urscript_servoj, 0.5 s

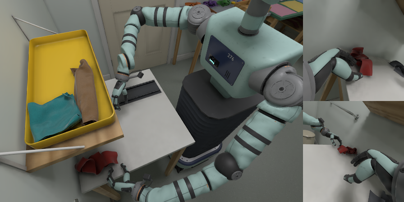R joints 72 63 -76 108 66 -33 59, 526 -93 114, -1 35 -94, 85 49 17, 38, tips 13 14 104, 17 65 106, 3 65 105. L joints 42 24 -15 49 126 -52 2, 635 145 25, 0 -95 -31, -100 0 0, 32, tips 13 -17 105, 18 -61 105, 4 -62 105. Torso joints 227. Base. Camera 583 335 709, -26 -53 -80, -91 41 3
servoj([1.2598, 1.0945, -1.3270, 1.8872, 1.1579, -0.5687, 1.0343]) # right
rq_move(133) # right
set_thumb([0.013, 0.014, 0.104]) # right
set_index([0.017, 0.065, 0.106]) # right
set_middle([0.003, 0.065, 0.105]) # right
servoj([0.7330, 0.4274, -0.2542, 0.8559, 2.1935, -0.9148, 0.0337]) # left
rq_move(154) # left
set_thumb([0.013, -0.017, 0.105]) # left
set_index([0.018, -0.061, 0.105]) # left
set_middle([0.004, -0.062, 0.105]) # left
set_torso([0.227])
set_base([0.000, 0.000, 0.0000])

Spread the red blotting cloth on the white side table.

set_index([0.017, 0.064, 0.105]) # right
servoj([0.7197, 0.4180, -0.2662, 0.8868, 2.1704, -0.8851, 0.0429]) # left
rq_move(152) # left
set_middle([0.004, -0.061, 0.105]) # left
set_base([0.000, 0.000, 0.0001])
